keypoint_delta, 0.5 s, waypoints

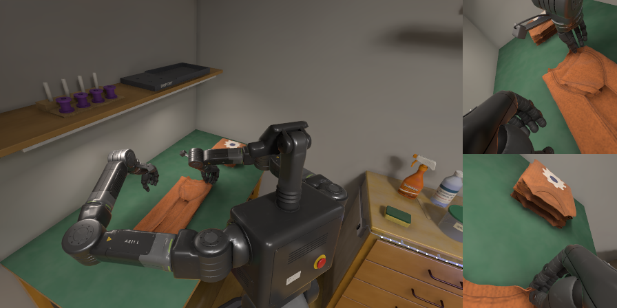R -60 754 953, 0 100 0, 57 0 82, 0, tips 16 39 124, 22 51 126, 6 48 126, -13 47 121, -27 49 109. L -294 673 785, 5 100 -2, -31 0 -95, 29, tips 15 -25 124, 21 -69 125, 4 -69 125, -12 -69 122, -28 -71 109. Base. Camera 776, 4 52 85, 100 -8 0

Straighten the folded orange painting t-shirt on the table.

R503502502t504535481i497477489m499489493r500501501l499501500 L500500500498500494502500506t500505500i500495500m500495500r500495500l500495500 B500500500
